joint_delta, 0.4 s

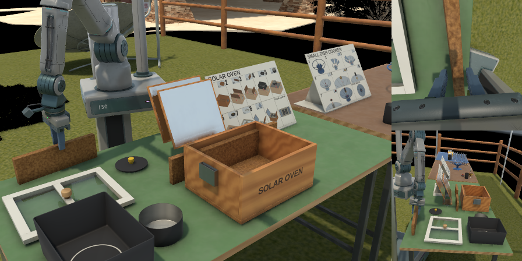R joints 32 37 -8 131 -5 17 32, 320 -245 99, -12 -4 -99, -91 -40 13, 34. Torso joints 599. Base. Camera 1637 -192 656, -87 30 -39, 33 94 -2

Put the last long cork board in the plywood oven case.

R510520502484500492495500 B500500500
